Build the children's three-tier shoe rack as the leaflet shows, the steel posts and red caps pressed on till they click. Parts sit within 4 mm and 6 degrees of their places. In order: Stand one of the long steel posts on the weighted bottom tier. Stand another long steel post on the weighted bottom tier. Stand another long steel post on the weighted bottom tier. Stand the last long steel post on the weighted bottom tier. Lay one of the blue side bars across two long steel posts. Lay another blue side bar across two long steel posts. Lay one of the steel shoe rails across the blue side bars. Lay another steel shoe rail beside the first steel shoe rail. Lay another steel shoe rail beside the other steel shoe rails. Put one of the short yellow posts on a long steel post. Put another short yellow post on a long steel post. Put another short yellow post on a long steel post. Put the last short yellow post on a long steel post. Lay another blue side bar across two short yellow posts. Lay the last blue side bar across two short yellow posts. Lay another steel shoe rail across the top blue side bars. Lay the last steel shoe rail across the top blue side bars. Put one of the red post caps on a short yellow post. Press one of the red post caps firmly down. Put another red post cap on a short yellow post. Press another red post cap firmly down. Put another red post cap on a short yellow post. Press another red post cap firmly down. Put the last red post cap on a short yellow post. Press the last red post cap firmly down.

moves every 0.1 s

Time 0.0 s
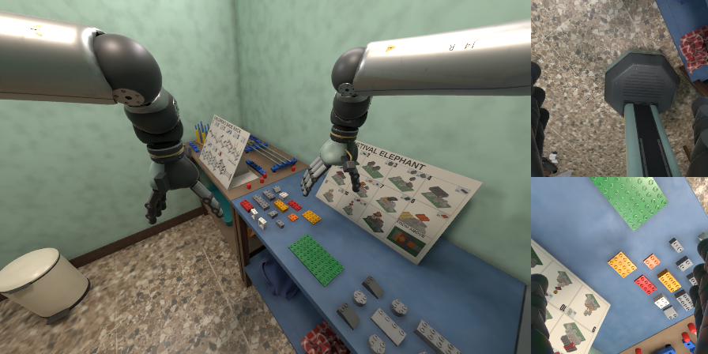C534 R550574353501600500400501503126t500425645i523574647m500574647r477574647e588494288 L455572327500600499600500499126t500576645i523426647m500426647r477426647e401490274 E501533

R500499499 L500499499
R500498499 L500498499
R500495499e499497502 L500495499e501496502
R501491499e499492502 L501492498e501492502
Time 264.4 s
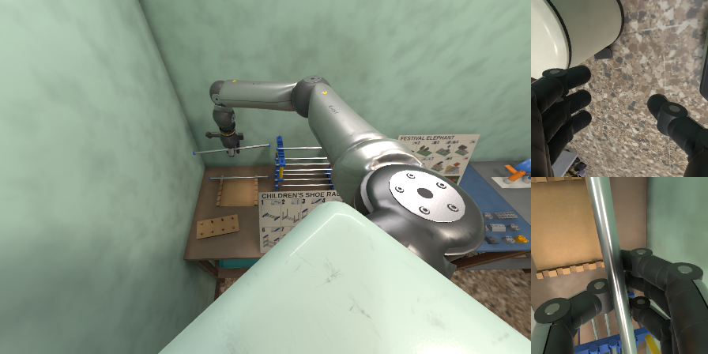C552 R466639404499597525497475597000t500500638i523497639m500510645r477497640e532554360 L482770133502591458526540588050t500534645i523467647m500467647r477467647e457633178 E459552

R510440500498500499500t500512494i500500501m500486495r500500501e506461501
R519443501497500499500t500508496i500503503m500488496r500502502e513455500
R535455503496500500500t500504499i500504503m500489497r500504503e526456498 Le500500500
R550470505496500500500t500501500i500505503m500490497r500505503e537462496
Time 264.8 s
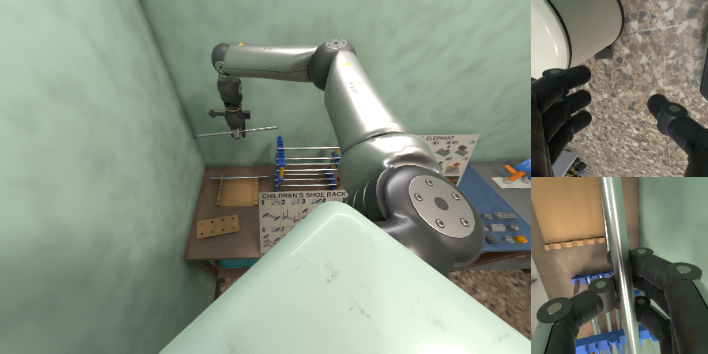C552 R478617405499598521497479598000t500500640i523500642m500511647r477499642e540536361 L482770133502591458526540588050t500534645i523467647m500467647r477467647e458633178 E459552

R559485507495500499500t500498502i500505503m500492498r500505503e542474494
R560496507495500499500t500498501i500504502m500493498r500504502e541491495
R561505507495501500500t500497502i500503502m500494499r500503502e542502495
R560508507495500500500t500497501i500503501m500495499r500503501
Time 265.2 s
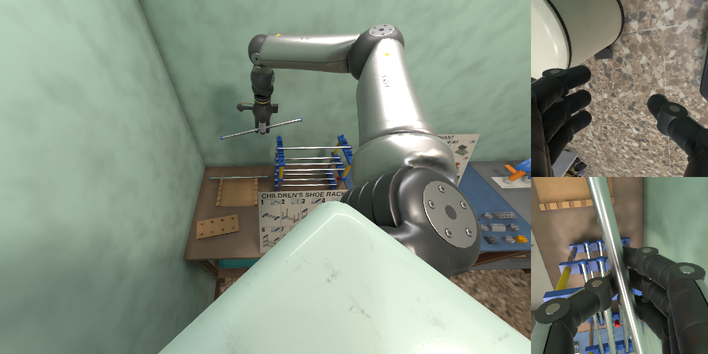C552 R504617408499599513497487599000t500496642i523505645m500509647r477504645e559530358 L482770133502591458526540588050t500534645i523467647m500467647r477467647e457633178 E459552

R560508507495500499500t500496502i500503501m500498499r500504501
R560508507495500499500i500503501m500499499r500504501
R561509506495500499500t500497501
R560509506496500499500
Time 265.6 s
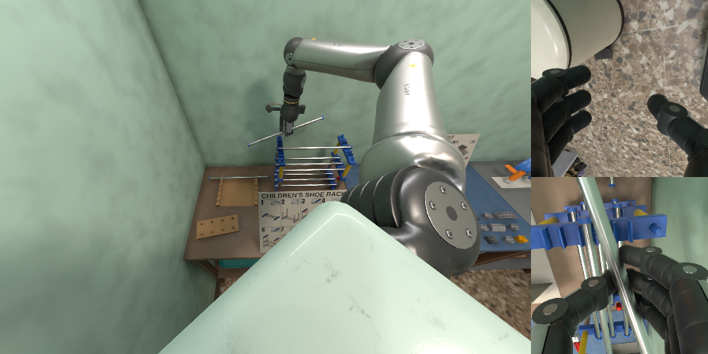C552 R530621412500600505497495600000t500492644i523508646m500509647r477508646e575535354 L482770133502591458526540588050t500534645i523467647m500467647r477467647e456633178 E459552

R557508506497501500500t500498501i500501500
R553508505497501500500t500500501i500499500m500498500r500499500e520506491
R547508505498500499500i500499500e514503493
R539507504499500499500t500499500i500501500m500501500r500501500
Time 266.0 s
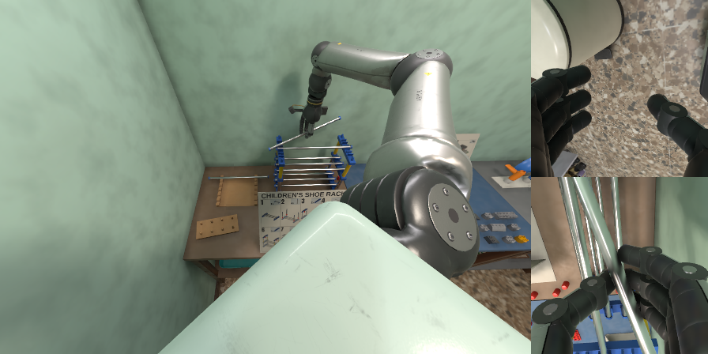C552 R552625414500600501497499600000t500491645i523508646m500508647r477508646e584538350 L481770133502591458526540588050t500534645i523467647m500467647r477467647e456633177 E459552

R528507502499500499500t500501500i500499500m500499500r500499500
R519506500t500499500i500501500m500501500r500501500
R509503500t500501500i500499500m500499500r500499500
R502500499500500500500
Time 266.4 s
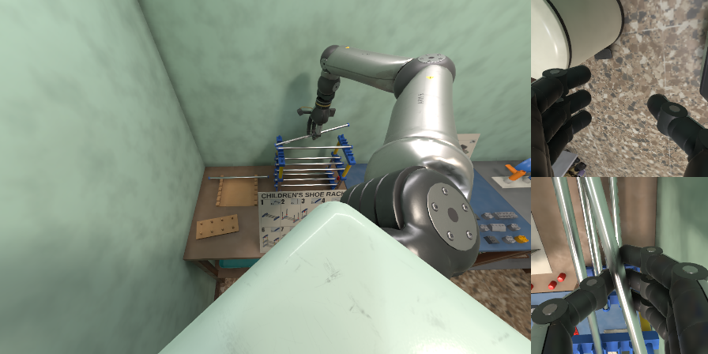C552 R559628415500600500497500600000t500490645i523508647m500508647r477508646e586540349 L481770133502591458526540588050t500534645i523467647m500467647r477467647e455633177 E459552

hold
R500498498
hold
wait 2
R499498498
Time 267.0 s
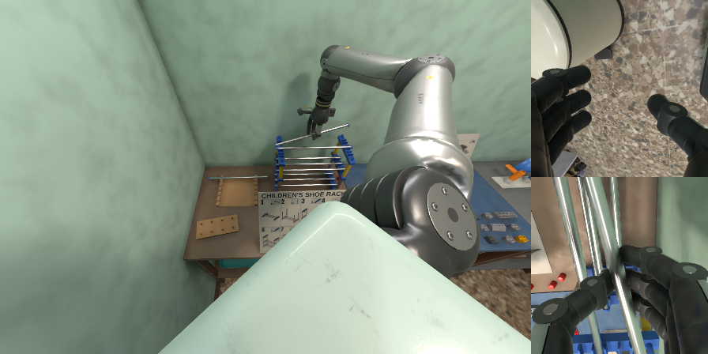C552 R559628415500600500497500600000t500490645i523508647m500508647r477507646e586540349 L481770133502591458526540588050t500534645i523467647m500467647r477467647e456633177 E459552

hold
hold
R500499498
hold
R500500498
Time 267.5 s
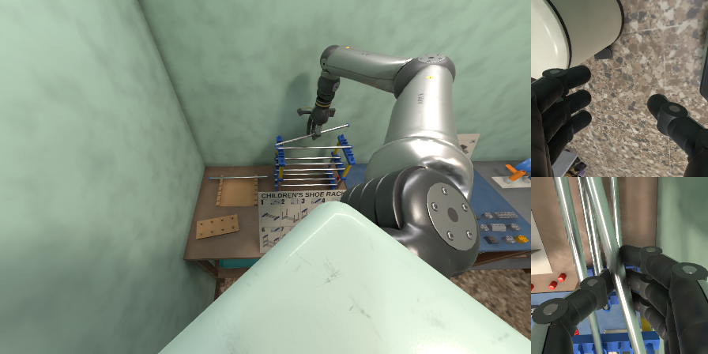C552 R559628415500600500497500600000t500491645i523508647m500508647r477507646e586540349 L481770133502591458526540588050t500534645i523467647m500467647r477467647e456633177 E459552

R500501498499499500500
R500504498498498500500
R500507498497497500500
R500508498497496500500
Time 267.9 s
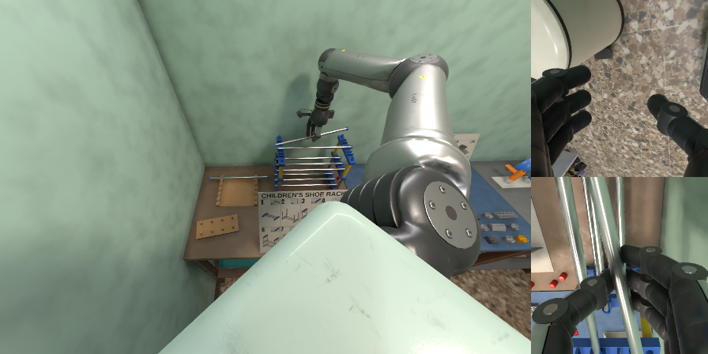C552 R559631414500600496494504600000t500491645i523508647m500508647r477507646e584540351 L481770133502591458526540588050t500534645i523467647m500467647r477467647e456633177 E459552

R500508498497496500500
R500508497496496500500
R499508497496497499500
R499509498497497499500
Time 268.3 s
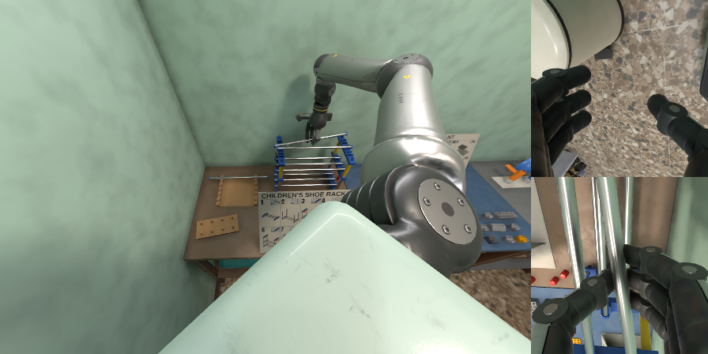C552 R559635414501600490489510599000t500491645i523508647m500508647r477507646e578541353 L481770133502591458526540588050t500534645i523467647m500467647r477467647e456633177 E459552

R500509498497496500500
R501507497497497500500
R501504498498498500500
R500502498t500499500i500501500m500501500r500502500
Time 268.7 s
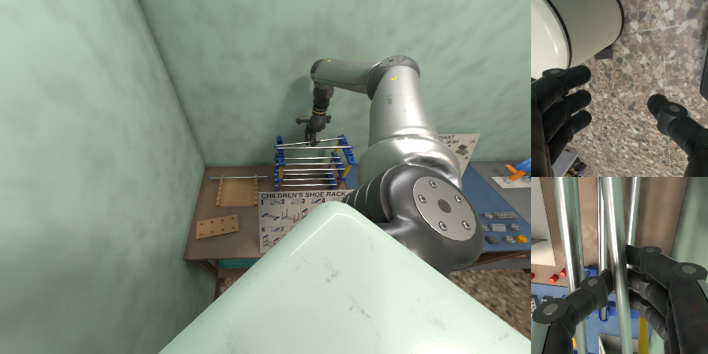C552 R560638414502599487484514598000t500491645i523508647m500508647r477507646e574542355 L481770133502591458526540588050t500534645i523467647m500467647r477467647e456633177 E459552

hold
R500499498500500499500t500498500i500502500m500502500
hold
R500499499500500500500m500501500
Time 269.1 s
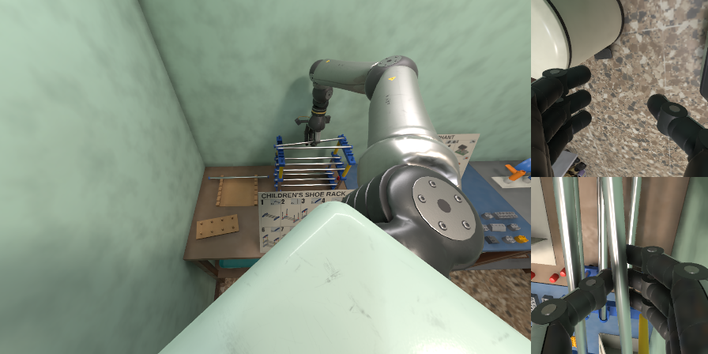C552 R560638414503599486484514598003t500489645i523509647m500509647r477509646e573543356 L481770133502591458526540588050t500534645i523467647m500467647r477467647e456633177 E459552

hold
hold
R500498498t500497500i500503500m500503500r500504500
R500497498t500493500i500507500m500507500r500507500
R499496499t500491500i500508500m500509500r500509500
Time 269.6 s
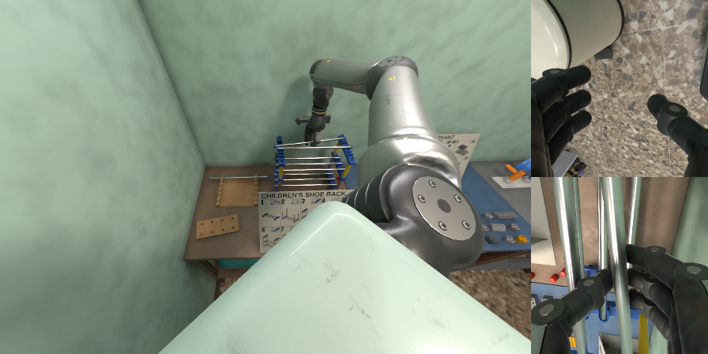C552 R560638414502599486484514598008t500487645i523512647m500512647r477512646e573543356 L481770133502591458526540588050t500534645i523467647m500467647r477467647e456633177 E459552

R499496499t500493500
R499496500
R499496500m500501500
R496495499i500501500
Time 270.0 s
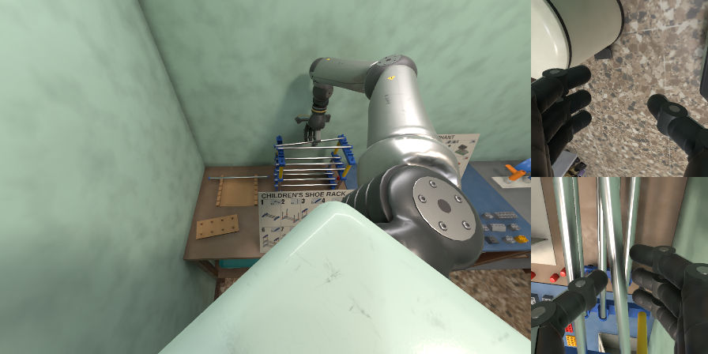C552 R559637414502599486485514598021t500480645i523518647m500518647r477518646e572542356 L481770133502591458526540588050t500534645i523467647m500467647r477467647e456633177 E459552

R494495498
R493496498
R493497498500501500500
hold
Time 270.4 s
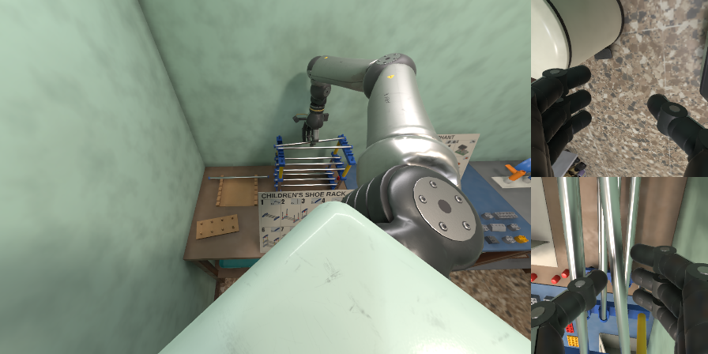C552 R556636414502599486485514598021t500480645i523518647m500519647r477519646e571542356 L481770133502591458526540588050t500534645i523467647m500467647r477467647e456633177 E459552

R499498499500500500500
hold
hold
R500498498t500502500i500498500m500498500r500499500
Rt500506500i500495500m500495500r500496500
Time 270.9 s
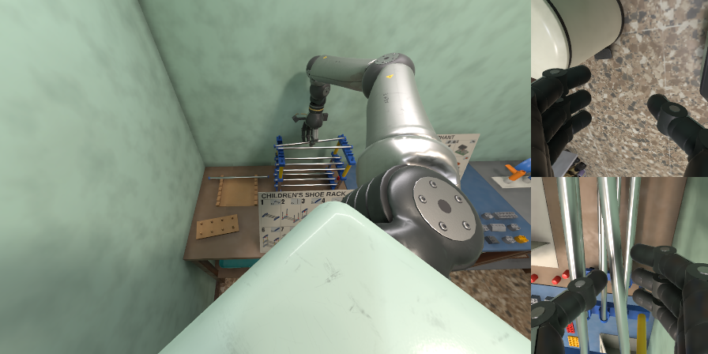C552 R556636414502599486485514598021t500480645i523518647m500518647r477519646e571542356 L481770133502591458526540588050t500534645i523467647m500467647r477467647e456633177 E459552

Ri500495500m500495500
R500498498t500505500i500495500m500495500r500496500
R500496498t500505500i500495500m500495500r500496500
R500493499i500496500m500496500r500496500
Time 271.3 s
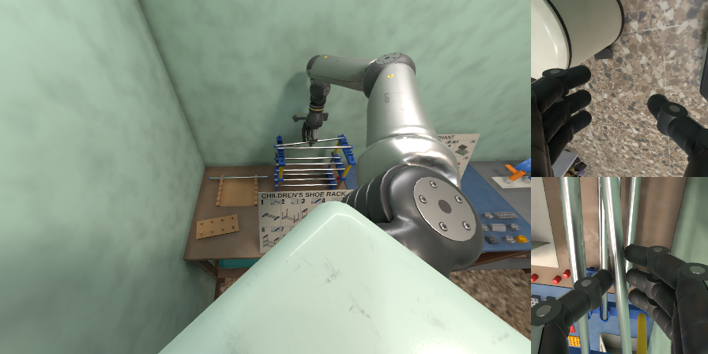C552 R556635414502599486485514598010t500485645i523513647m500513647r477514646e571541356 L481770133502591458526540588050t500534645i523467647m500467647r477467647e456633177 E459552

R500489499t500501500i500499500m500499500r500496501
R500487498t500512494i500494497m500494497r500496498
R500487498500502500500t500521489i500489495m500489495r500491496
R501489498500505500500t500522489m500489495r500491495
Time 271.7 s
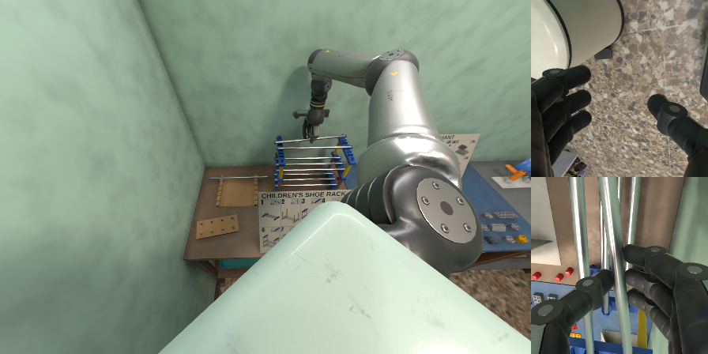C552 R556631414502599486486514598007t500487645i523511646m500511647r477512646e572540356 L481770133502591458526540588050t500534645i523467647m500467647r477467647e456633177 E459552

R504492499500506500500t500519491r500491496
R505495500500506500500t500519490
R505497500500506500500m500489496
R504499500500504500500t500520490i500489496r500490496
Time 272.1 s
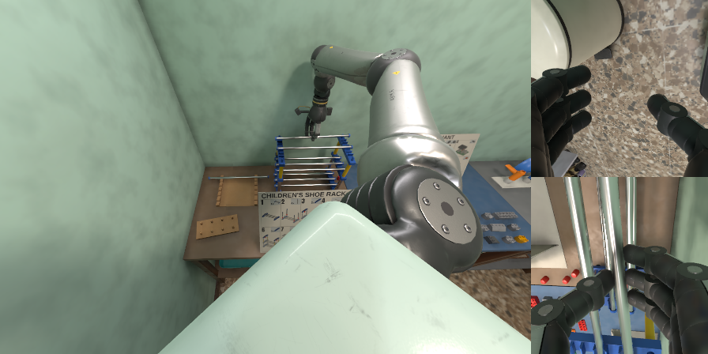C552 R558629415501599486494514599006t500488644i523511646m500511646r477512646e572539356 L481770133502591458526540588050t500534645i523467647m500467647r477467647e456633177 E459552

R503499499500502500500
hold
R500498498
hold
hold
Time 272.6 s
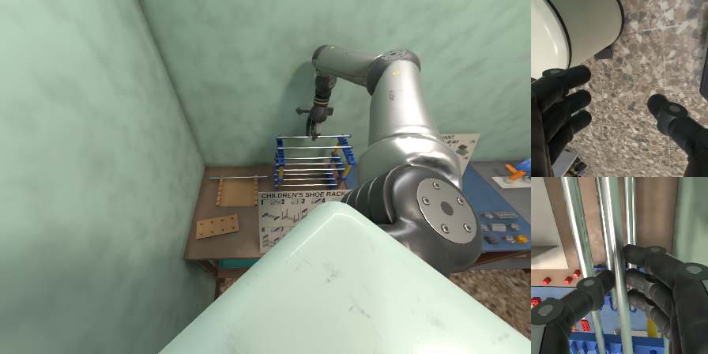C552 R559629415500599486497514599006t500488644i523511646m500511647r477512646e572540356 L481770133502591458526540588050t500534645i523467647m500467647r477467647e456633177 E459552

R499502497500501499500
R499505497
R499507497500501500500
R500507497500501500500
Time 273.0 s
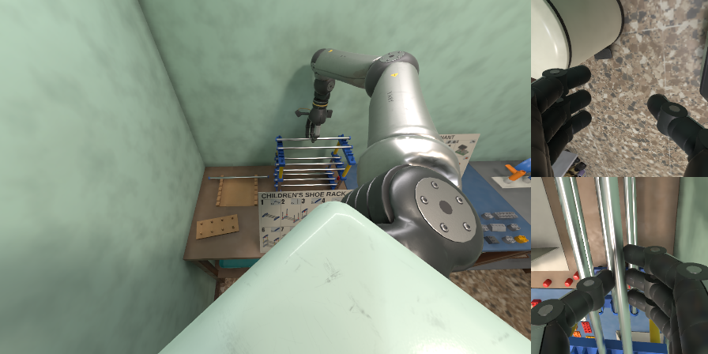C552 R559632414501599486499514599006t500488644i523511646m500511647r477512646e572541356 L481770133502591458526540588050t500534645i523467647m500467647r477467647e456633177 E459552

R500507498
R500506498
R500506498
R500506498
